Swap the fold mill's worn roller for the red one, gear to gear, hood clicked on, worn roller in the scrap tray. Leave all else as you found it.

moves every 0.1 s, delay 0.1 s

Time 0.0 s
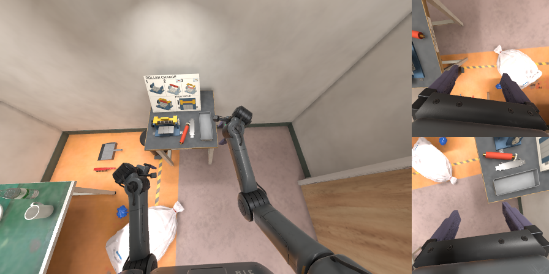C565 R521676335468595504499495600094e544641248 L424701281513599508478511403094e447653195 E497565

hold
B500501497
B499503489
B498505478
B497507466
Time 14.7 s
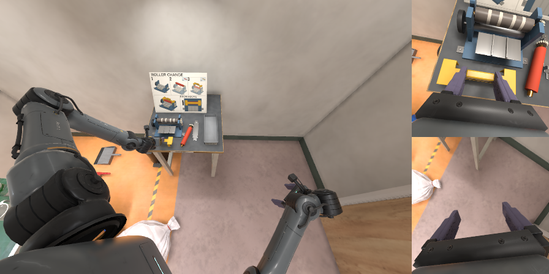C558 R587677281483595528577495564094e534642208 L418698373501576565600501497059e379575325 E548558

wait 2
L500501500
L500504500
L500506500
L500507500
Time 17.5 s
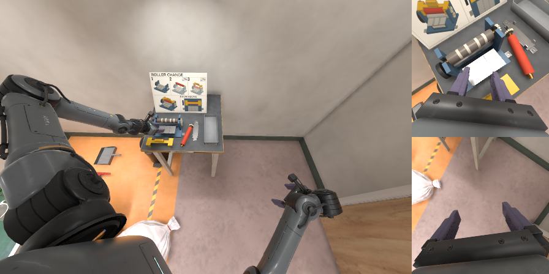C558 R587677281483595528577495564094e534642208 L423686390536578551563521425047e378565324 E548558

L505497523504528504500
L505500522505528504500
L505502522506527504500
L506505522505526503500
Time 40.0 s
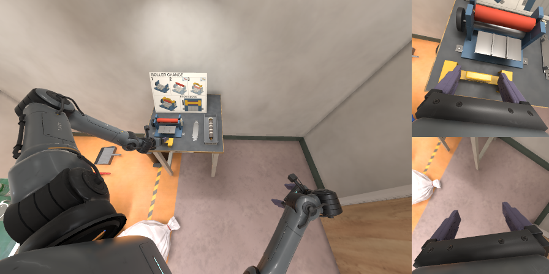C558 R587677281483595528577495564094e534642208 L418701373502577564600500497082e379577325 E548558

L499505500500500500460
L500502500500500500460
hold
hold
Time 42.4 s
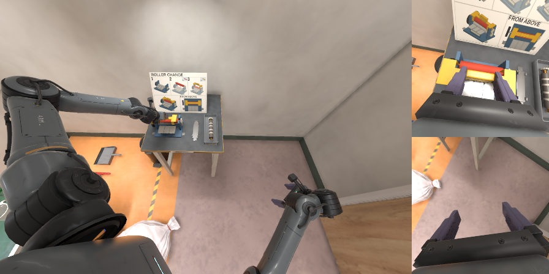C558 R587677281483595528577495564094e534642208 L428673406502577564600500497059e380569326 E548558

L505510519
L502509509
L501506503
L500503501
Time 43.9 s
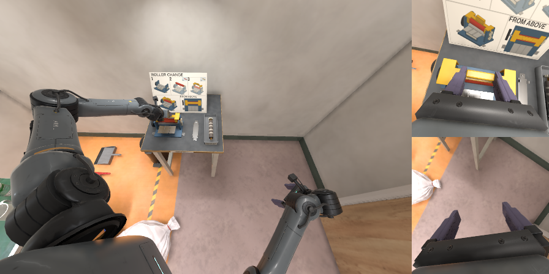C558 R587677281483595528577495564094e534642208 L429680411502577564600500497059e383578327 E548558

L500505500
L500505500
L500506500
L500506500
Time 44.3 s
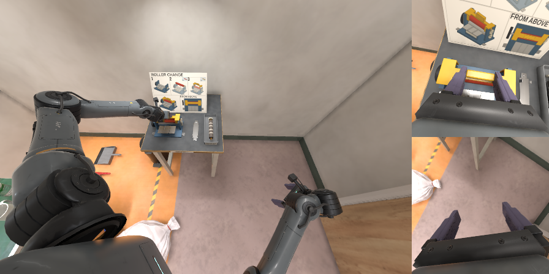C558 R587677281483595528577495564094e534642208 L429682411502577564600500497059e383580327 E548558

L499505500
L499505500
L500505500
L500505500
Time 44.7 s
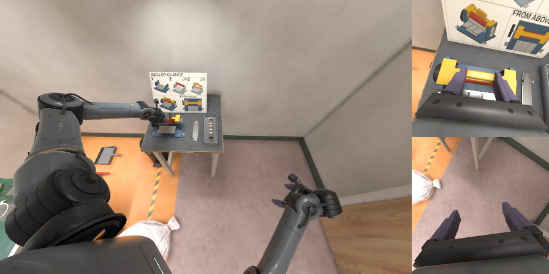C558 R587677281483595528577495564094e534642208 L429685411502577564600500497059e384582328 E548558

L500506500
L500500500
hold
hold
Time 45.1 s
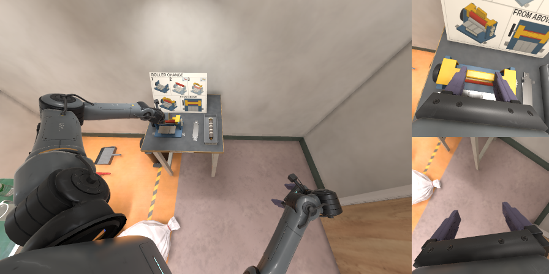C558 R587677281483595528577495564094e534642208 L429685411502577564600500497059e384582327 E548558

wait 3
L500503500
L500507500
L500510499
L500512499
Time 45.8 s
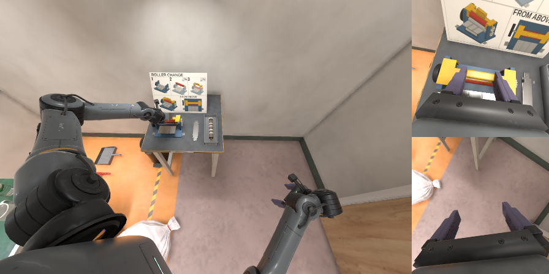C558 R587677281483595528577495564094e534642208 L429685412502576565600500497059e384582327 E548558

L500513499
L500511500
L500507500
L500503500
L500500500
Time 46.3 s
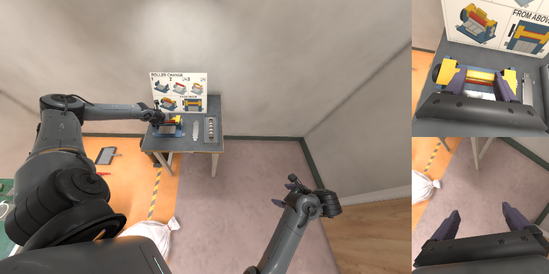C558 R587677281483595528577495564094e534642208 L429685411502576565600500497059e384582327 E548558

L500497500
hold
hold
hold
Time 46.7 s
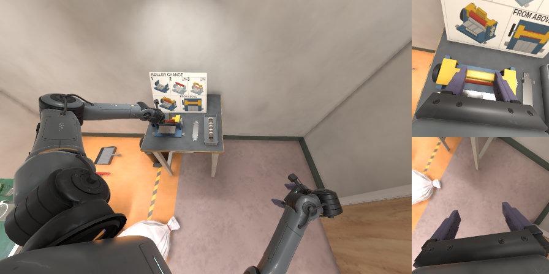C558 R587677281483595528577495564094e534642208 L429685411502576565600500497059e384582327 E548558

L500498500499500500523
hold
L500499500
hold
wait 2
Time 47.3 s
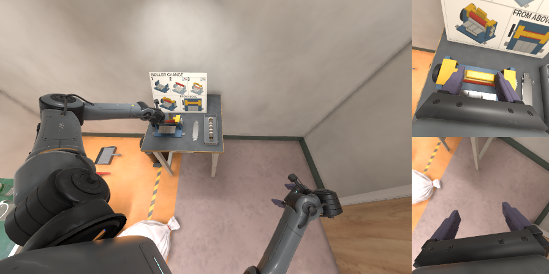C558 R587677281483595528577495564094e534642208 L429685412502576564600500497081e384582328 E548558

L500499498
L500494496
L499485492
L499478487
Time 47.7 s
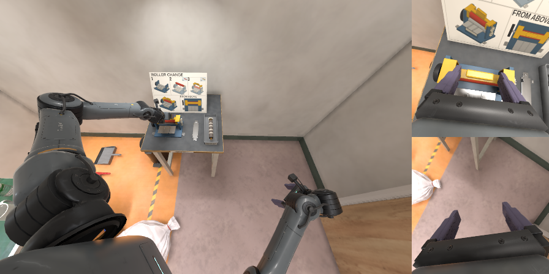C558 R587677281483595528577495564094e534642208 L429683410502577564600500497082e383578327 E548558

L499470482
L500466477
L499465475
L499467476
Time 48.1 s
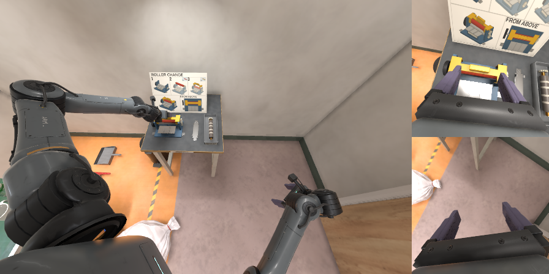C558 R587677281483595528577495564094e534642208 L429669402502577564600500497082e379563324 E548558

L500476482
L500485489
L500493495
hold
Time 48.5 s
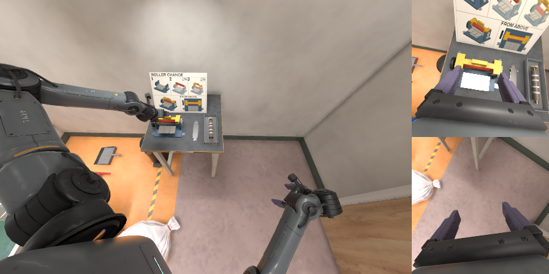C558 R587677281483595528577495564094e534642208 L428660395502577564600500497082e377554322 E548558

hold
hold
hold
hold
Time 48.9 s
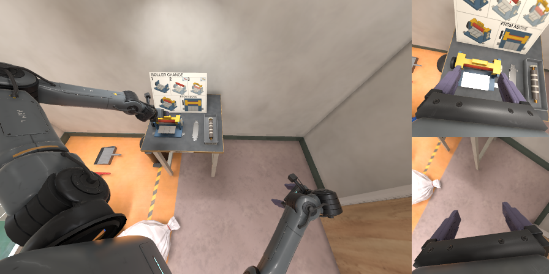C558 R587677281483595528577495564094e534642208 L428659395502577564600500497082e377554322 E548558

hold
hold
hold
hold
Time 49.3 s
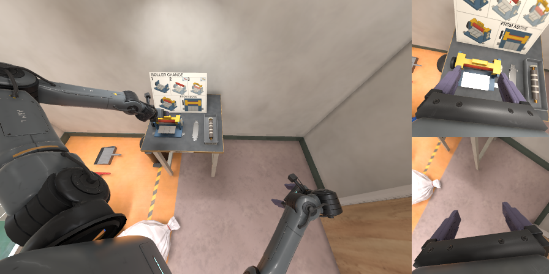C558 R587677281483595528577495564094e534642208 L428660395502577564600500497082e377554322 E548558

done
